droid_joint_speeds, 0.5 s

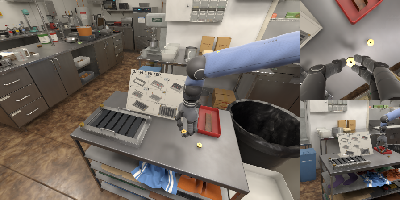R joints 120 49 -124 129 -70 9 -35, 588 -272 87, 0 1 -100, -93 -36 0, 15, tips 0 -21 176, 15 19 178, -15 15 177. Torso joints 652. Head -9 35. Camera 141 -21 634, 80 -12 -58, -15 -99 0

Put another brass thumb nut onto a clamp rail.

[-0.04, -0.34, -0.01, -0.31, 0.13, 0.12, -1.78, 1.00, 0.000, 0.000, 0.000, 0.000, -0.003, 0.000, 0.000, 0.000, 0.000, 0.000, 0.00, 0.00]
